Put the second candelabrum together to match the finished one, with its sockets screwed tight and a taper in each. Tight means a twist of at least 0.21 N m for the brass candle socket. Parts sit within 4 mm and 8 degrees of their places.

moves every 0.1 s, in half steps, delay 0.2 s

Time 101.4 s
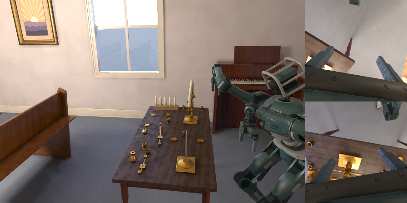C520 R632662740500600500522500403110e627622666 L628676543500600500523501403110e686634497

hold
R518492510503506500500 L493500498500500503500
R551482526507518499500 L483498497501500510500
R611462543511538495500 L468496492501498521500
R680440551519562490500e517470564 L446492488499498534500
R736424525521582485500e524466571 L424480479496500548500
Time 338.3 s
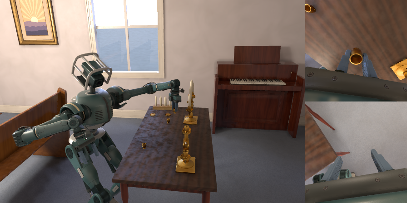C520 R411676516535591477445500416073e318647530 L538677679500600500545500411029e492647730

B498471481
B498473482
B499476484
B499479485
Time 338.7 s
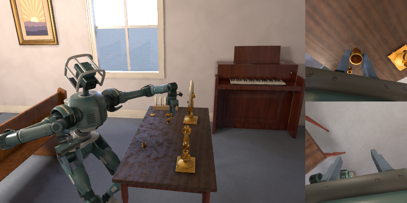C520 R393676503534591475440500420073e303647524 L530677657500600500539500408029e489647713

B499481487
B499484489
B499487491
B499489493
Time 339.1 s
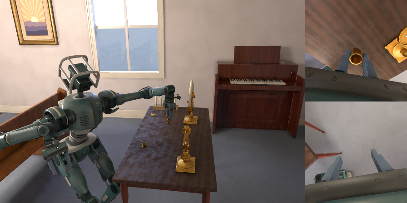C520 R382676496533591473437500423073e293647521 L525677644500600500535500406029e486647702

B500492495
B500495497
B501499499
B508505500
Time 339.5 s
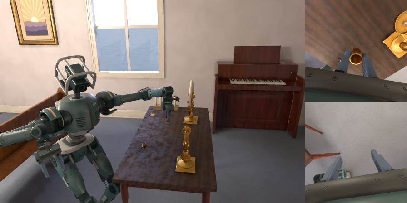C520 R378676493532591473435500424073e289647519 L523677638500600500533500406029e485647698

B519511500
B527515499
B526514499
B514508500
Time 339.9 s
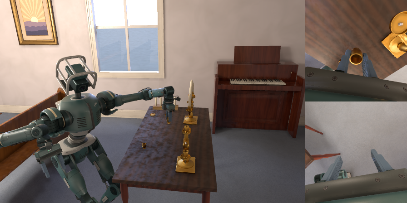C520 R383676492532591473435500424073e297647518 L529677638500600500533500406029e493647696

hold
hold
hold
hold
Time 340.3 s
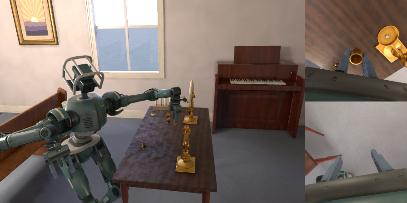C520 R389676491532591473435500424073e301647517 L535677636499600500533500406029e497647695

hold
hold
hold
L509500492
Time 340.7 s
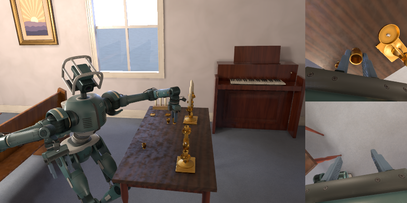C520 R389676491532591473435500424073e301647517 L535677636500600500533500406029e496647695

L521500482
L542498465
L556498451
L562500446501498499500
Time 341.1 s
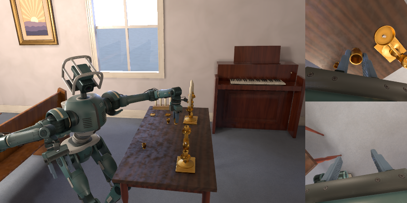C520 R389676491532591473435500424073e301647517 L540677632499600500533500406029e499647689

L560500447
L547498460
L530498476
L514500489
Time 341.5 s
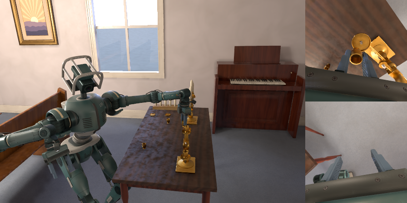C520 R389676491532591473435500424073e301647517 L552677621499600500534501406029e503645672

hold
L500500500499500499500
hold
hold
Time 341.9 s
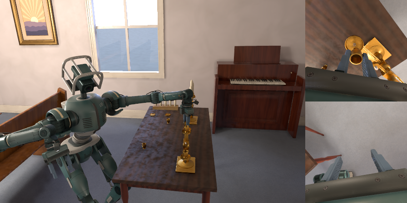C520 R389676491532591473435500424073e301647517 L554677620500600500534500406029e503644670

L500498500
hold
L503502503
L506508509
L507514513
L505518511
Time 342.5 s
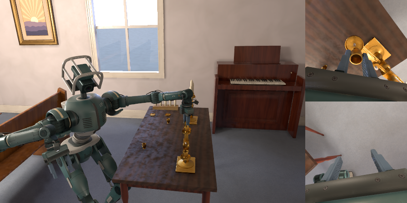C520 R389676491532591473435500424073e301647517 L554677621500600500534500406029e503645671

L503516506
L501506501
hold
hold
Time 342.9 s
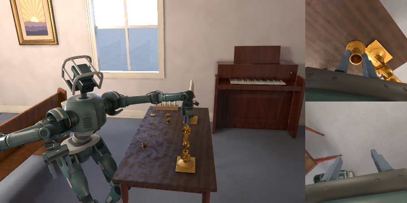C520 R389676491532591473435500424073e301647517 L555681623500600500534500406029e503646672

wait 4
L497500500
hold
hold
hold
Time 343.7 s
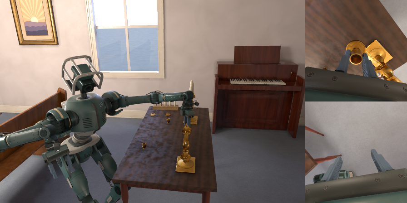C520 R389676491532591473435500424073e301647517 L555681623500600500534500406029e503646673

hold
L503500500
L503502500
L503504500
L500508500
L500508500
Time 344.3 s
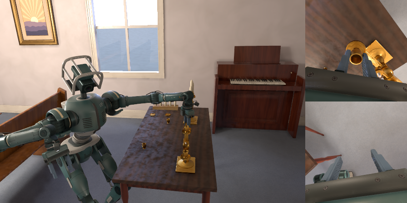C520 R389676491532591473435500424073e301647517 L556681623500600500534500406029e503646672

L500508500
hold
hold
L501502499500528500500
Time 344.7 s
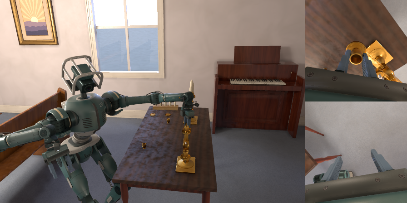C520 R389676491532591473435500424073e301647517 L555682623500600500534500406029e503647673

L501502499500558500500
L501502499500582500500
L501502499500600500500
L501502499500608500500
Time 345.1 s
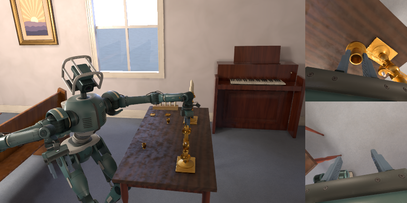C520 R389676491532591473435500424073e301647517 L556682623500600500506500400029e503646673

L501502499500610500500
L501502499500610500500
L501502499500610500500
L501502499500610500500
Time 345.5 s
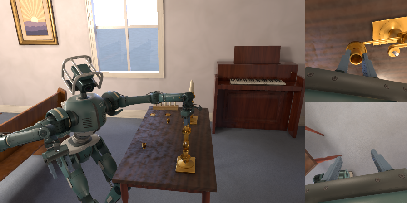C520 R389676491532591473435500424073e301647517 L556682623500600500425500434029e503646673

L500502497500610500500
L500502497500610500500
L500502497501612501500
L499502499501610501500
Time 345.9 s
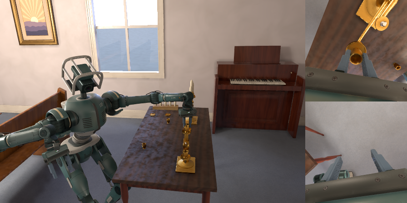C520 R389676491532591473435500424073e301647517 L556683623500600500400500501029e503646673

L499502499501610501500
L499502499501610501500
L499502499501610501500
L499502499501610501500
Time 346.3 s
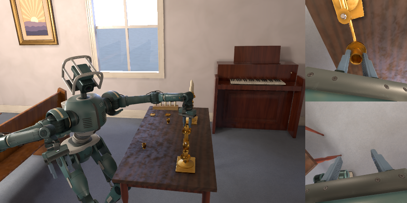C520 R389676491532591473435500424073e301647517 L556683623500600500433501574029e503645673

L499502499501608501500
L499502499501598501500
L499502499501586501500
L499502499501574501500
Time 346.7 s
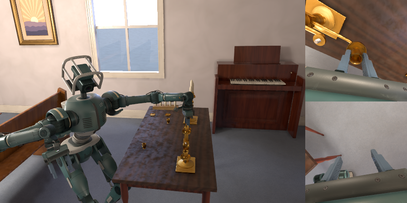C520 R389676491532591473435500424073e301647517 L556683623500600499516501599029e503645673

L499502499501562501500
L499502499501538501500
L500502500501514501500
hold
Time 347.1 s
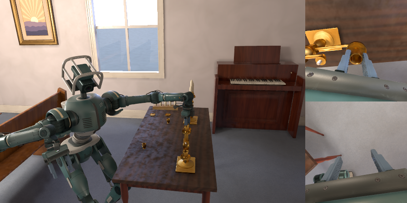C520 R389676491532591473435500424073e301647517 L556683623500600499557500582029e503645673

hold
L497502500501500501510
L496502499501496501500
L497502500501474501500
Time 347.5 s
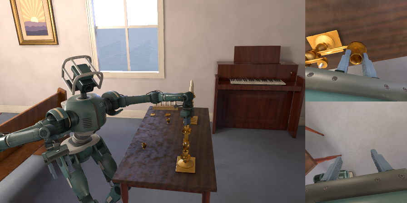C520 R389676491532591473435500424073e301647517 L555683623500600499558500581032e503645673

L499500501500446500500
L500500500501418499500
L500500500501400499500e500496500
L500500500500392500500
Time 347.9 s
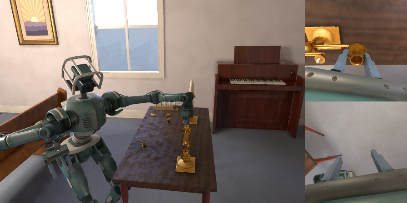C520 R389676491532591473435500424073e301647517 L555683623500600500523500597039e503645673

L501500501500390500500
L500500500500392500500
L500500500500392500500
L500500500500390500500
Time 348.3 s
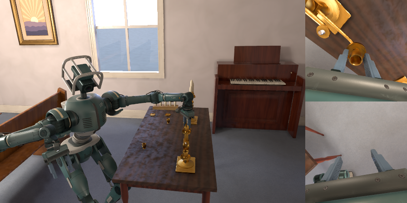C520 R389676491532591473435500424073e301647517 L555683623500600500445500583039e503645673

L500500500500390500500
L500500500501392499500
L500500500501392499500
L499500499499390499500
